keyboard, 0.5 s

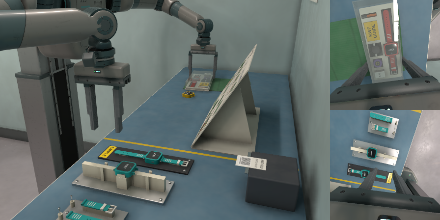R -155 335 720, -1 100 0, -97 -1 24, 57. L 198 443 1587, -1 100 -3, -97 0 25, 117. Base. Camera 472, 0 38 93, 100 1 0

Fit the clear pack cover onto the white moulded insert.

L> a1 r1 i1 z11
